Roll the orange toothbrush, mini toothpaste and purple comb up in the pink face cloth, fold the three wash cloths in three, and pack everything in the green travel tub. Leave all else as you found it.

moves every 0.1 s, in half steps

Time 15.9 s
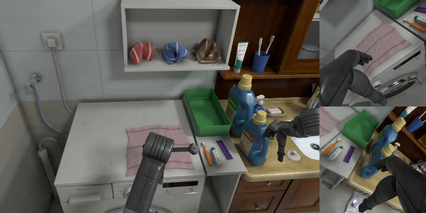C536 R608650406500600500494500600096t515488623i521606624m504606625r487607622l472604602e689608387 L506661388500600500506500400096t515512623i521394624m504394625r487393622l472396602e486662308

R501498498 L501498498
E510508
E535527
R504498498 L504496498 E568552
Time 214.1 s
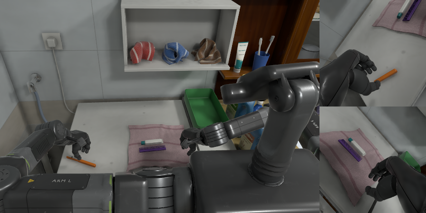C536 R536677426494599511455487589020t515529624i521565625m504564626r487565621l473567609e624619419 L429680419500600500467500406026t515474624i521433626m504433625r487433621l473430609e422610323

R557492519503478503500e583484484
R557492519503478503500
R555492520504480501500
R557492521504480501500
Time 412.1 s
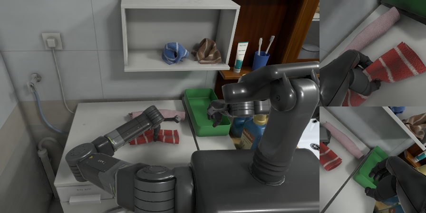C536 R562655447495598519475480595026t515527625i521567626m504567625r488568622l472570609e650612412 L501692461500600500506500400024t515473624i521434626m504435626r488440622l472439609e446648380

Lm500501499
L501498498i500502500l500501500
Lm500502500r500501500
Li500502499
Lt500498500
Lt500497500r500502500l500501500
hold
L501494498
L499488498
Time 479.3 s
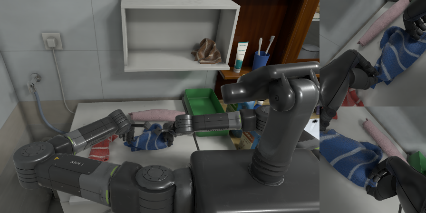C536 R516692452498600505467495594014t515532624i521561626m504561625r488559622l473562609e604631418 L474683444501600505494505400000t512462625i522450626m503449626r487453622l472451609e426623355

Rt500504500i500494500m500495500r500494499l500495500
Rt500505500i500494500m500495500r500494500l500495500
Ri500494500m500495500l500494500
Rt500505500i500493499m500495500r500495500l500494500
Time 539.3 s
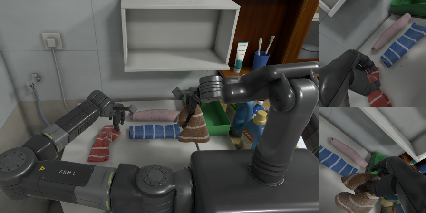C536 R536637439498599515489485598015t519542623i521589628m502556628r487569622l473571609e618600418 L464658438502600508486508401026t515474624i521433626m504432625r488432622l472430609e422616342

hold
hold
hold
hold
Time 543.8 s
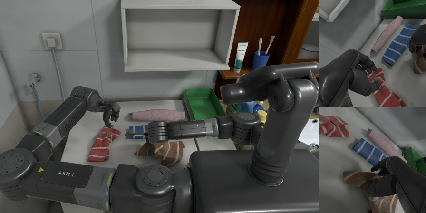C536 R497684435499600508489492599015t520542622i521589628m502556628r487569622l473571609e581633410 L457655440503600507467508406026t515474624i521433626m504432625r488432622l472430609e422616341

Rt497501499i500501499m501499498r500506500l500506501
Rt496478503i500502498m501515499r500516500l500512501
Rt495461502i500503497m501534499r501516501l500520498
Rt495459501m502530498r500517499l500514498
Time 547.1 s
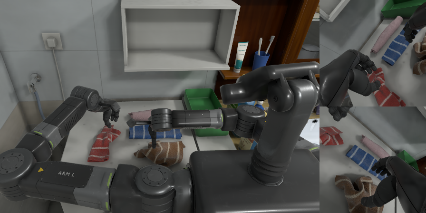C536 R500669435499600508489492599075t515502624i521591625m504592625r487592621l472594607e584627413 L457655440503600507467508406026t515474624i521433626m504432625r488432622l472430609e422616341

R550470498500496500500e544460520
R560480499500494500500e557476521
R568488499500494500500e565492519
R571494498498494499500e566498515
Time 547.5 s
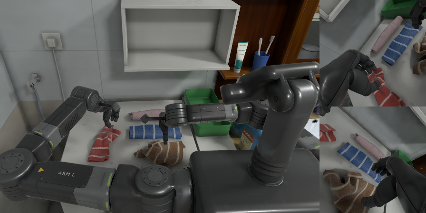C536 R512665435498600509485491599075t515502624i521592625m504592625r487592621l472594607e596621417 L457655440503600507467508406026t515474624i521433626m504432625r488432622l472430609e422616341

R571494498498494499500
R573494498500494500500
R571494498500494500500
R571496498501492498500
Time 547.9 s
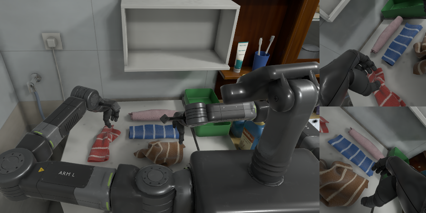C536 R527664435498600508481492598075t515502624i521592625m504592625r487592621l472594607e612622419 L457655440503600507467508406026t515474624i521433626m504432625r488432622l472430609e422616341

R571496498501492498500
R570496500500494500500e572494494
R565494498498496499500e566492492
R558494499498496499500e558494490
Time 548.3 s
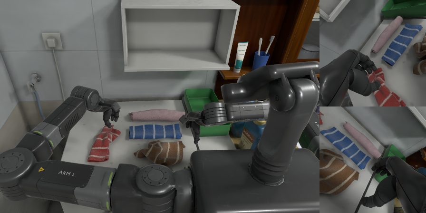C536 R541663436498600508476492597075t515502624i521592625m504592625r487592621l472594607e627621418 L457655440503600507467508406026t515474624i521433626m504432625r488432622l472430609e422616341

R542496498500496500500
R527496499
R513498499
hold
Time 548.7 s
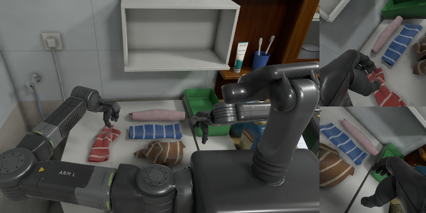C536 R547663436498600508475492596075t515502624i521592625m504592625r487592621l472594607e634621417 L457655440503600507467508406026t515474624i521433626m504432625r488432622l472430609e422616341

hold
hold
L507500498500502500500t500502500i500498500m500498500r500498500l500498500
L514504495500506500500
L522512493499512502500
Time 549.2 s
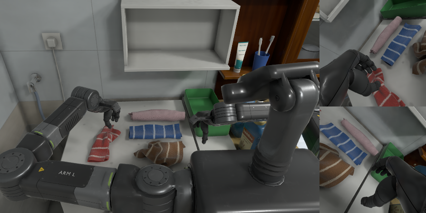C536 R547663436498600508475492596075t515502624i521592625m504592625r487592621l472594607e634621417 L458656440503600507465508407029t515475624i521431626m504431625r488431622l472429609e422616341

L531520492499516502500
L538524489500518500500
L541528486498520499500
L543528486498520501500
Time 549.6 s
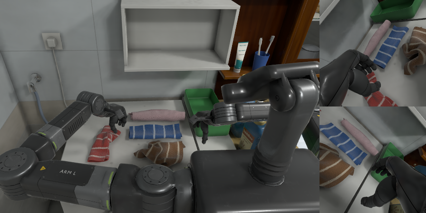C536 R547663436498600508475492596075t515502624i521592625m504592625r487592621l472594607e634621417 L465661438503600506454507412030t515476624i521431626m504430625r488430622l472429609e422617343

L543528486499520502500
L542528488500520500500
L543528486498520499500
L543530486498522501500
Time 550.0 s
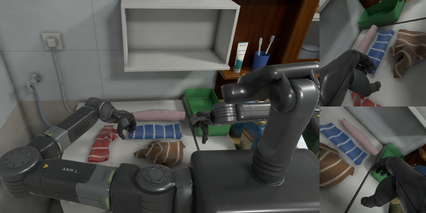C536 R547663436498600508475492596075t515502624i521592625m504592625r487592621l472594607e634621417 L473668436504600504441506419030t515476624i521431626m504430625r488430622l472429609e423619345

L540530488499520502500
L535534491500518500500
L531536492500516500500
L527540492500514500500
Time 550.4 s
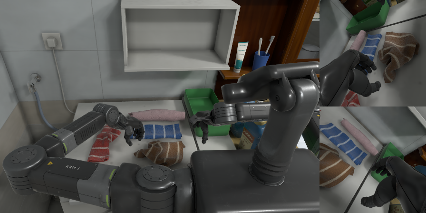C536 R547663436498600508475492596075t515502624i521592625m504592625r487592621l472594607e634621417 L481675434503600503430505428030t515476624i521431626m504430625r488430622l472429609e424621349

L526544494500512500500e504508516
L522544495500510500500e506506518
L517544498500508500500
L511542497500506500500
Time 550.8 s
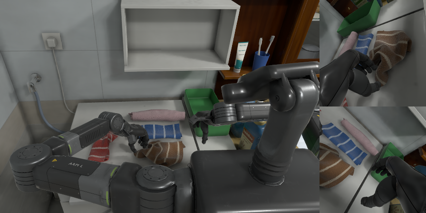C536 R547663436498600508475492596075t515502624i521592625m504592625r487592621l472594607e634621417 L485685434504600503425505434030t515476624i521431626m504430625r488430622l472429609e425623353

L505540495
L502526499
L502516499
L502506499
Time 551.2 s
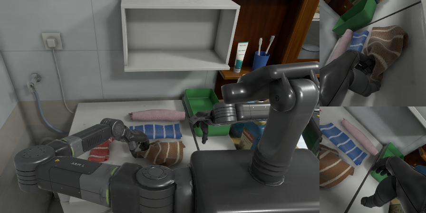C536 R547663436498600508475492596075t515502624i521592625m504592625r487592621l472594607e634621417 L486692433504600503424505435030t515476624i521431625m504430625r488430622l472429609e425626354

hold
hold
Lt500496501i500505500m500505500r500505500l500505500
hold
Li500505500m500505500r500505500l500505500
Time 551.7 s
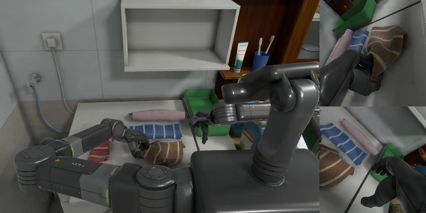C536 R547663436498600508475492596075t515502624i521592625m504592625r487592621l472594607e634621417 L486692433504600503424505435025t515474625i521434626m504434626r488434622l472432609e425626354

Lt500494500i500506500m500506500r500505500l500505500
Lt500493500i500505500m500505500r500505500l500506500
Li500506500m500506500r500505500l500506500
Lt500493500i500506500m500506500r500505500l500506500
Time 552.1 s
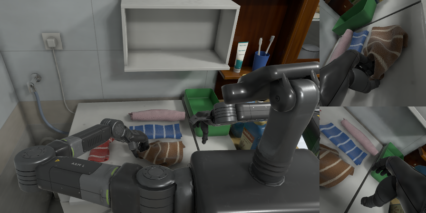C536 R547663436498600508475492596075t515502624i521592625m504592625r487592621l472594607e634621417 L486692433504600503424505435014t515469625i521440626m504439626r488439622l472438609e425626354

Lt500493500i500506500m500506500r500505500l500506500
Lt500492499i500507499m500506499r500505500l500506500
Lt500497499i500507499m500507499r500505500l500506500
Li500507499m500507499r500505500l500506500
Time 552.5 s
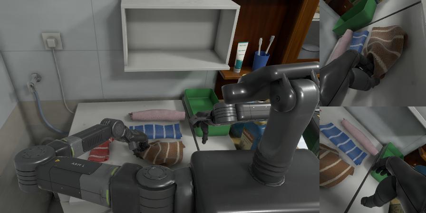C536 R547663436498600508475492596075t515502624i521592625m504592625r487592621l472594607e634621417 L486692433504600503424505435007t515466626i521445626m503444626r488445622l472446610e425626354

Li500502499m501507499r500505500l500506500
Lm501507499r500505500
Lt500489497i499505498m501503498r500505500
Lt501480494i499511497m500504497
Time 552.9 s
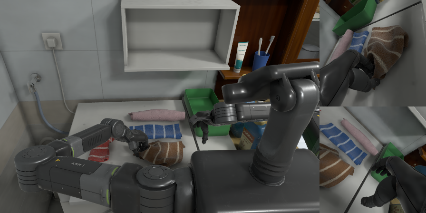C536 R547663436498600508475492596075t515502624i521592625m504592625r487592621l472594607e634621417 L486692433504600503424505435005t516468625i521445626m504449626r488451622l472451610e425626354

Lt502472489i498516494m500506495
Lt502470488i498517493m500507496
R502498499
hold
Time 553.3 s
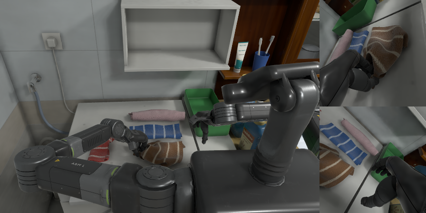C536 R547663436498600508475492596075t515502624i521592625m504592625r487592621l472594607e634621417 L486692433504600503424505435002t514465625i516447626m503450625r488453622l472451610e425626354

hold
hold
Lm501507497
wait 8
L499494498500498500500
L497486497500494500500
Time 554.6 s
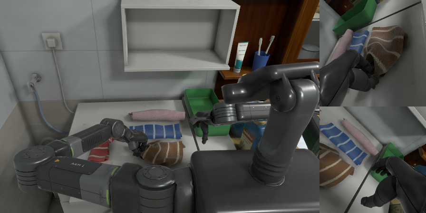C536 R547663436498600508475492596075t515502624i521592625m504592625r487592621l472594607e634621417 L485691433504600503425505434002t514465625i517446626m503450625r488453622l472451610e425625354

L497478495500492500500i503517493
L497470495500490500500
L495466495500490500500
L495468495502490501500i500518493
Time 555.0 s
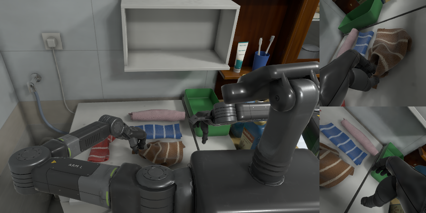C536 R547663436498600508475492596075t515502624i521592625m504592625r487592621l472594607e634621417 L484686432504600503430505429001t515465625i520446626m503450625r488453622l472451610e424624351

L495474495500492500500
L497478495500494500500t503471488
L499486498500496500500m501507497
Li503518493
